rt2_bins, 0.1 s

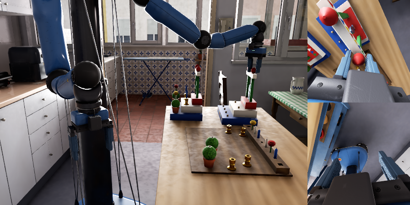R 480 -216 166, 0 0 -100, 0 -100 0, 94. L 321 777 299, 0 -1 -100, 99 11 0, 36. Base. Camera 1123 -431 495, -80 54 -27, 56 83 0

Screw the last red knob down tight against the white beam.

0 128 128 128 128 128 128 0 129 128 128 128 129 170 156 128 128 128
